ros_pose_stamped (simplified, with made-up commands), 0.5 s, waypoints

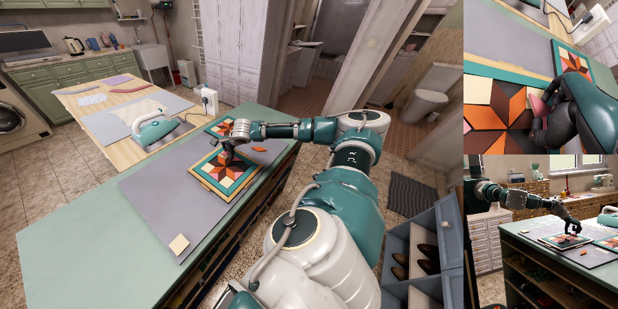R 473 -450 60, -1 0 -100, 92 -39 -1, 17, tips 17 25 107, 17 67 108, 6 45 63, -10 42 56, -22 42 51. Base. Head -48 44. Camera 106 -67 574, 48 -54 -70, -75 -66 0
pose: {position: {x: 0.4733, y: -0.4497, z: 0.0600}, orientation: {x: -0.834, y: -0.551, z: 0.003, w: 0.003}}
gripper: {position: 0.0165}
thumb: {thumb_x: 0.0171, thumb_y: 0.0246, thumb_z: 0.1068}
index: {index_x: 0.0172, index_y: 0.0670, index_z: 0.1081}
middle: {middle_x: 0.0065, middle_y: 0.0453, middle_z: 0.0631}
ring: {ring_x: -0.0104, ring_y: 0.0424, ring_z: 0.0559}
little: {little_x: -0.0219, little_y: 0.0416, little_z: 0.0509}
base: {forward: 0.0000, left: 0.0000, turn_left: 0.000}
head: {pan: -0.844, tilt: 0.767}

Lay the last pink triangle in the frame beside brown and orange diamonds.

pose: {position: {x: 0.5087, y: -0.4097, z: 0.0470}, orientation: {x: -0.695, y: -0.719, z: 0.004, w: 0.005}}
gripper: {position: 0.0015}
thumb: {thumb_x: 0.0169, thumb_y: 0.0297, thumb_z: 0.1043}
index: {index_x: 0.0185, index_y: 0.0597, index_z: 0.1059}
middle: {middle_x: 0.0065, middle_y: 0.0445, middle_z: 0.0638}
ring: {ring_x: -0.0106, ring_y: 0.0427, ring_z: 0.0556}
little: {little_x: -0.0214, little_y: 0.0416, little_z: 0.0509}
base: {forward: 0.0000, left: -0.0002, turn_left: 0.000}
